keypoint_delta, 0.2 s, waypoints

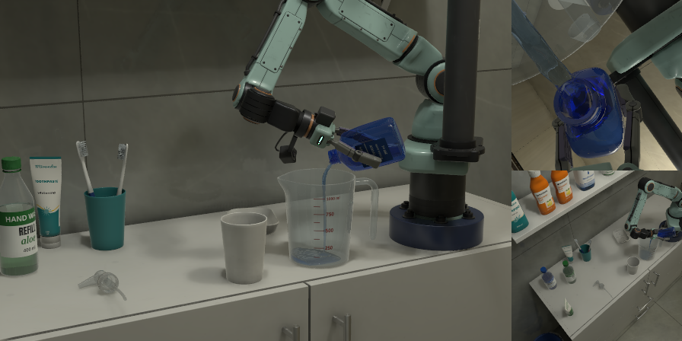R 186 283 1360, 92 38 3, 12 -36 92, 44. Camera 477, 0 23 97, 100 1 0

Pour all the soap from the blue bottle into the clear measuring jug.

R494510508509466487509478471
